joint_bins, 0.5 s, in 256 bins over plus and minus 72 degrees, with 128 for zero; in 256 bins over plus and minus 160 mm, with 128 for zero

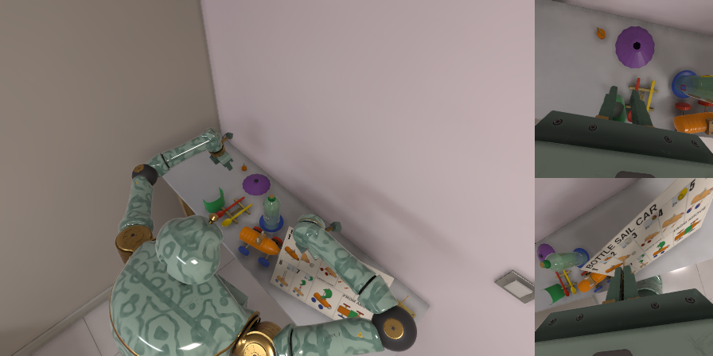R joints 134 51 -103 129 130 -99 -51, 414 -189 330, 31 2 -95, -36 -92 -14, 3. L joints 88 52 -72 81 110 -101 -137, 603 351 223, 27 -7 -96, -26 -96 0, 24. Torso joints 322. Base. Camera -45 -337 1230, 53 37 -76, 58 -82 0

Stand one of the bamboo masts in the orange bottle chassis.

110 85 134 109 123 138 122 0 128 128 128 128 128 128 128 56 128 128 128 128
